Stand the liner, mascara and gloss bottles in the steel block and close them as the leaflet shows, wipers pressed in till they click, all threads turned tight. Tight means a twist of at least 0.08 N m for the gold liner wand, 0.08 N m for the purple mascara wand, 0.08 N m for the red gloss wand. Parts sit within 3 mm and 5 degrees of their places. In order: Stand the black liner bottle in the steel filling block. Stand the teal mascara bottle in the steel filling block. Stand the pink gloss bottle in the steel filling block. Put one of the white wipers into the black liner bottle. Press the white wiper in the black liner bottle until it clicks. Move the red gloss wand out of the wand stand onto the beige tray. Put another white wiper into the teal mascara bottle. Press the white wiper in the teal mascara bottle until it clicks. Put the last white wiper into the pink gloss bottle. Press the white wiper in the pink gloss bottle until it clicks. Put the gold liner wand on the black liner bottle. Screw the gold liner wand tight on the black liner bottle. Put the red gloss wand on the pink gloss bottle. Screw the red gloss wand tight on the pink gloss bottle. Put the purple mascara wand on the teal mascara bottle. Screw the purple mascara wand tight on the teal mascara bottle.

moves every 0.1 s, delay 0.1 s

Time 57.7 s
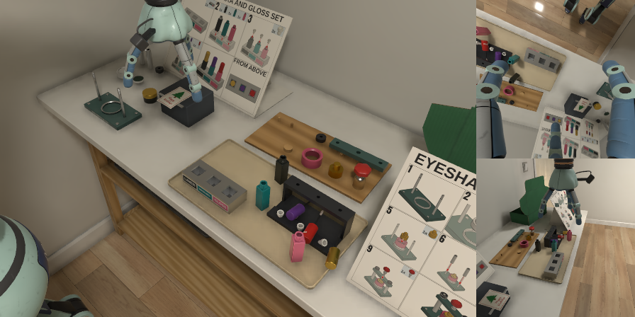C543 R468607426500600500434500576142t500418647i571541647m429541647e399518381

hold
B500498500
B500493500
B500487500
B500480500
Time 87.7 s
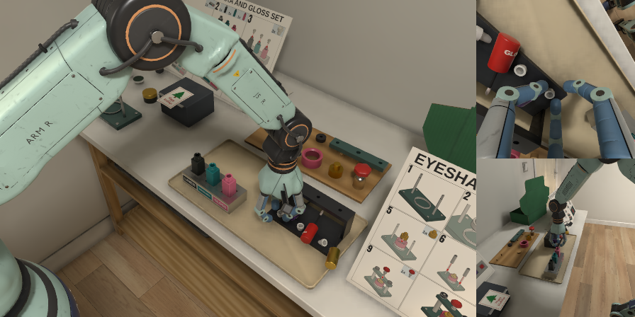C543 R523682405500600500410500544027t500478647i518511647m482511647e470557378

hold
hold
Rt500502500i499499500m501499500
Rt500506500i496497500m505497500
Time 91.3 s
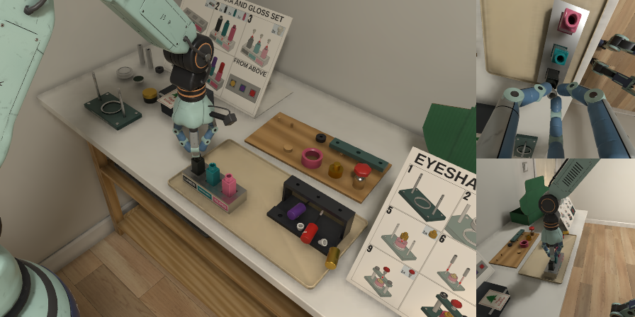C543 R476661434499600497417497444012t500485647i510505645m487508647e441538387

R502507502495500502500
R501509501
R500507500
R500506500
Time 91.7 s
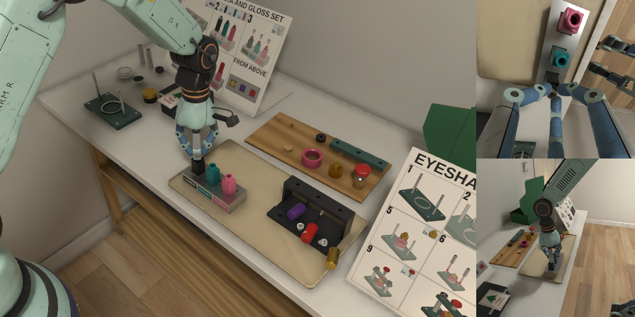C543 R477664435497600493417493445012t500485647i510505645m487508647e443541390

hold
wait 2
Rt500503499m502496498
Rt500501500m501499500
Rt500499500i501501500m499501500
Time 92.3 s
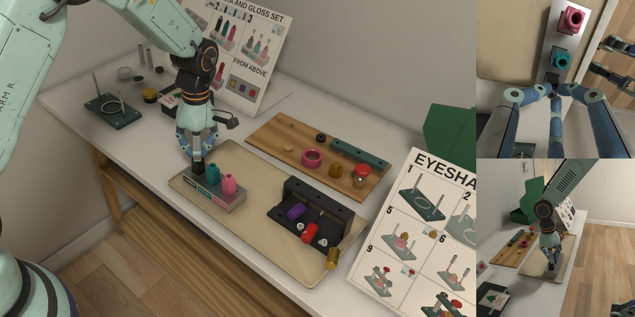C543 R477665435497600493417493445012t500485647i510505645m487509647e443541390

Rt500497500i503502500m497501500
Rt500495500i505503500m495502500
Rt500494500i506504501m495502500
Rt500497500i505503502m497501500
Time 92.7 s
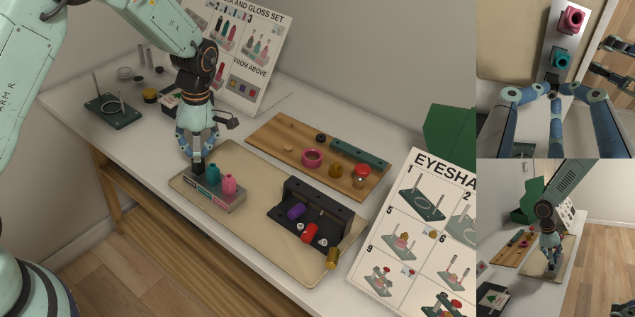C543 R477665435497600493417493445022t500480647i514508645m483511647e443541390

Ri504502502
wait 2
R500499500i501501500
R500497500
R500495500
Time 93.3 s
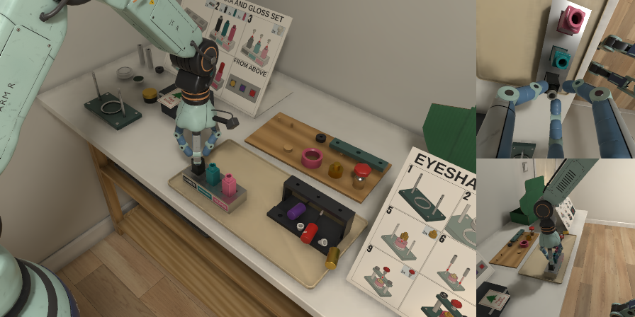C543 R477664435497600493417493445027t500479647i518510647m481511647e443541390

R499492502504500498500
R498491504507500497500
R498494503505500498500
R500499501502500499500
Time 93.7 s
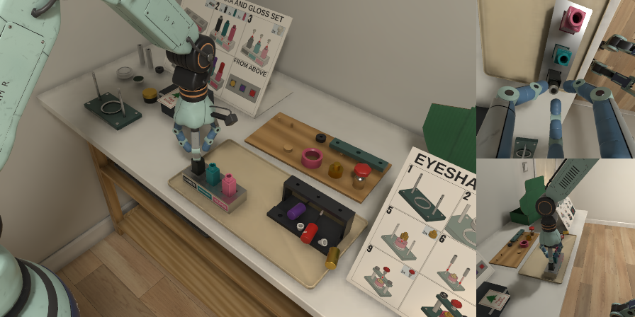C543 R476661436500600499417499444027t500479647i518511647m481511647e441538387

hold
hold
Rt500506500i495497500m505497500
hold
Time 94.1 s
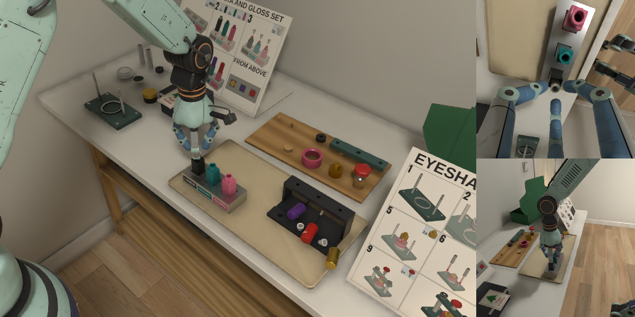C543 R476661436500600500417500444027t500479647i518511647m482511647e441538387

Rt500506500i495497500m505497500
Rt500506500i495497500m505497500
Rt500506500i495497500m505497500
Rt500506500i495497500m505497500
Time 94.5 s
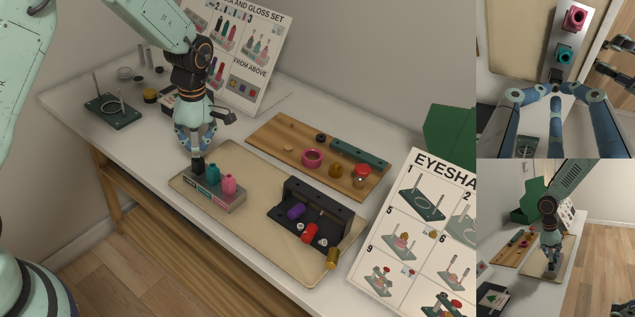C543 R476661436500600500417500444011t500487647i512507647m488507647e441538387

Rt500506499i495497499m505497499
Rt500506499i495497499m505497499
Rt500504500i495497500m505497500
R500501500t500503498i495497497m505497497
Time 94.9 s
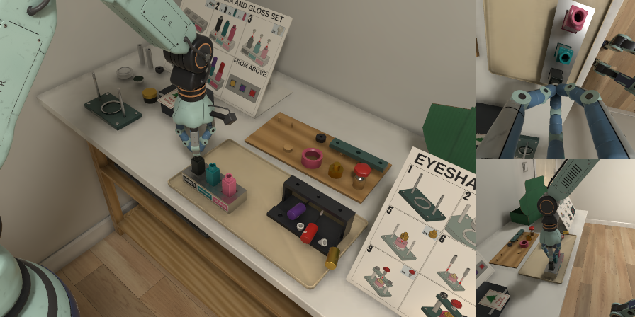C543 R476661436500600500417500444000t500493647i507505647m493505647e441538387

Rt500505497i494496496m506496496
R500501501t500506497i494496496m506496496
R501501501t500506498m506496497
R500502500
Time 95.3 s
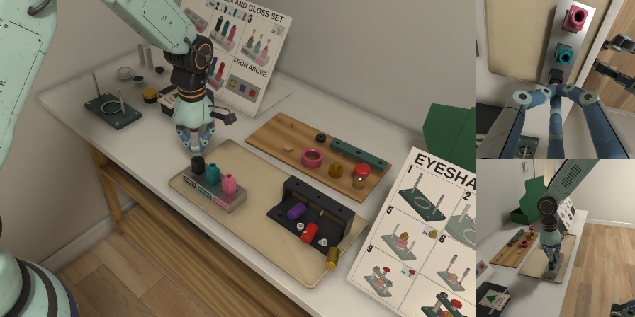C543 R476662436500600500417500444000t500494647i507504647m493504647e441538387

R500504500i494496497
R500507500
R500509499
Rt500505497i494497497m505497497
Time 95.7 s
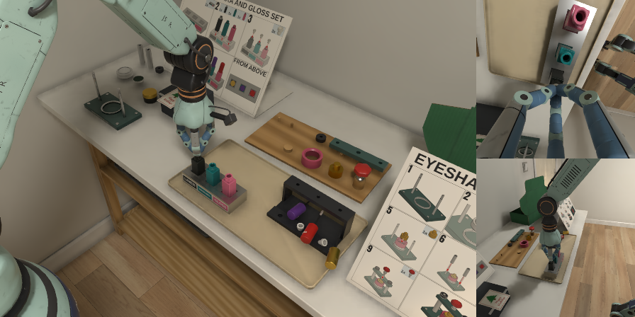C543 R476662436500600500417500444000t500494647i507504647m494504647e441538387

R500508500
Rt500509495i489494494m511494494
Rt500514492i483490489m517490489
R500507500t500515492m518490489
R500503500t500507495i490494493m509494493
R503498498500503501500t500491499i505503499m494503499
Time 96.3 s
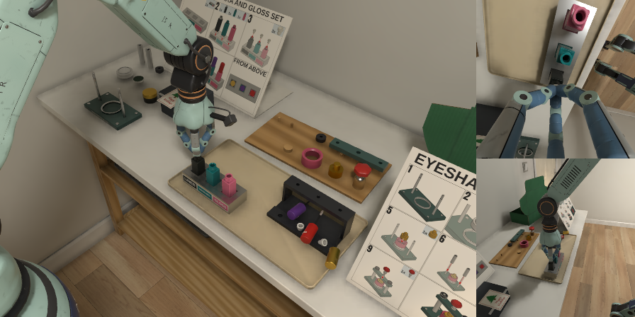C543 R476662436500600500417500444000t500494647i506504646m494504646e441538387

R512492489502517505500t500481500i516509500m484509500
R522487479503531509500t500481501i516509501m484509501
R528490472504539512500
R531496469504544513500t500496500
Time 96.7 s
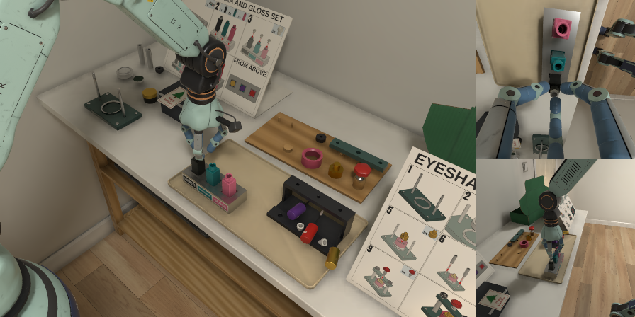C543 R483659430492600504404493473030t500476647i519511646m481511646e446537381

R532500469503547513500
R531501469503547514500i501501500m499501500
R531501469503546514500
R530501469503545513500
